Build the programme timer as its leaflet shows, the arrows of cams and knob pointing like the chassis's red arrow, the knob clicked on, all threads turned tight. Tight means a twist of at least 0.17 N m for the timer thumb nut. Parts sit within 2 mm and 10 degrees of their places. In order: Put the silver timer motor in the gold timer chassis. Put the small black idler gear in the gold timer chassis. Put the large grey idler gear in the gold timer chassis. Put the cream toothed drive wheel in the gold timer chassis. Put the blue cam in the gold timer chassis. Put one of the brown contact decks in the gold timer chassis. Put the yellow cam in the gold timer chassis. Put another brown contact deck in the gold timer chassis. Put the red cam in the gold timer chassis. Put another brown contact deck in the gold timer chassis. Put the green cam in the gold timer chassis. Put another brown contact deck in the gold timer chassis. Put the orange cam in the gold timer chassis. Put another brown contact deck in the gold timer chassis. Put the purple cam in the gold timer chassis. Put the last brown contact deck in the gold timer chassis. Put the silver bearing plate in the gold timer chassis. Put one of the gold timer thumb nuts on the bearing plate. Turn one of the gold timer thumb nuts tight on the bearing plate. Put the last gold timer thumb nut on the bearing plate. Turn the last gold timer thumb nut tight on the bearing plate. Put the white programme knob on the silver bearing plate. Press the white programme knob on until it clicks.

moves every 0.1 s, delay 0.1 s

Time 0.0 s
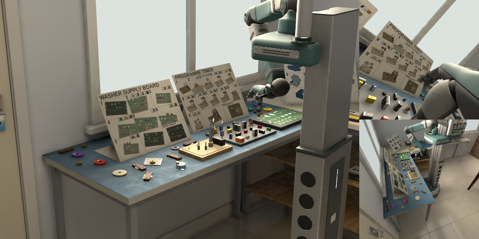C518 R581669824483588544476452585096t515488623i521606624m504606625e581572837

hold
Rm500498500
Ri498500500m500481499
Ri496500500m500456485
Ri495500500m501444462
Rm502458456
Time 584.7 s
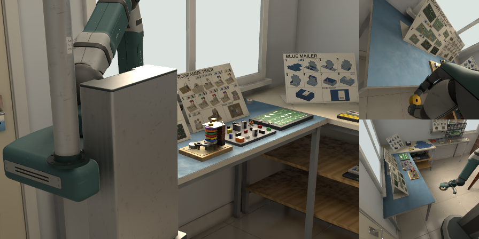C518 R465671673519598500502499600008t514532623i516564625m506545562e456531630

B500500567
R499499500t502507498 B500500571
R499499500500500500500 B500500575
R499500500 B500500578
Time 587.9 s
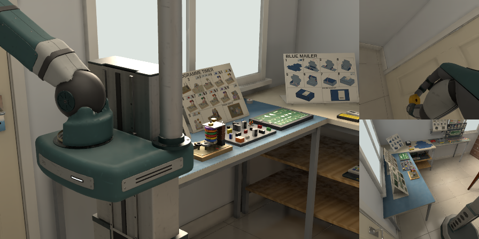C518 R337671595504598519402500522008t516532624i515564625m506545562e377531576

B477500500
B473500500
Rt499507498 B468500500
B463500499
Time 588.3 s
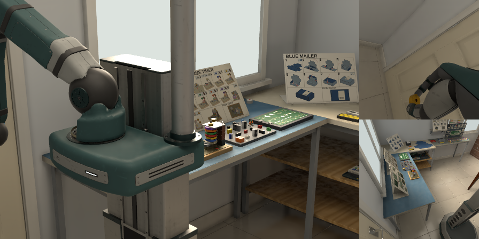C518 R345671602504598519402500522008t516532624i515564625m506545562e384531582

B458500499
B454500499
B450500500
B446500499
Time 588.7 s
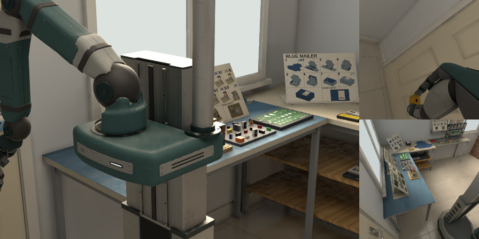C518 R358671616504598519402499522008t515532623i515564625m506545562e396531595

B442500499
B438500499
B436500500
B434500499
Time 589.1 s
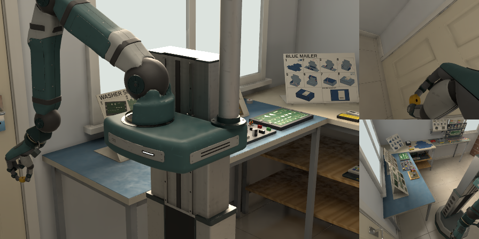C518 R376671634504598519403499522008t515532623i515564625m506545562e413531612

B431500499
B428500499
B427500499
B426500499
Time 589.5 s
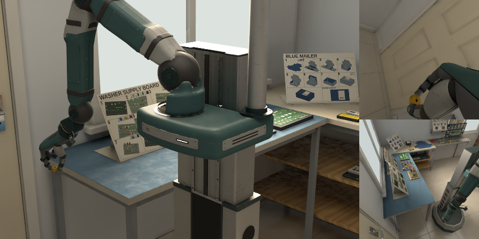C518 R397671655504598519403499522008t515532623i515564625m506545562e434531633

B425500499
B424500499
B424500499
B424500499
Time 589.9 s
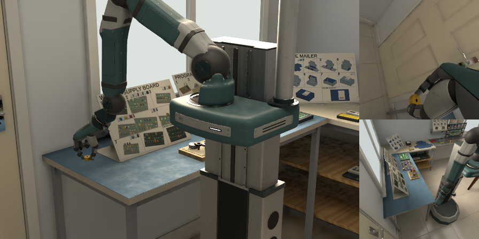C518 R420670678504598519403499523008t515532623i515564625m506545562e457531656

B424500499
B425500499
B426500499
B427500499
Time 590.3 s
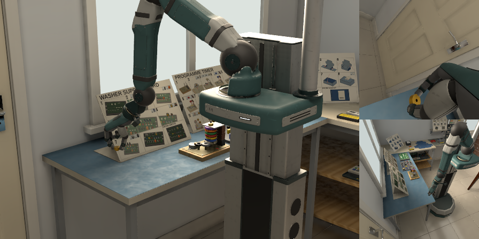C518 R443671701504598519403499523008t515532623i515564625m506545562e480531679

B429500499
B431500499
B434500499
B437500499
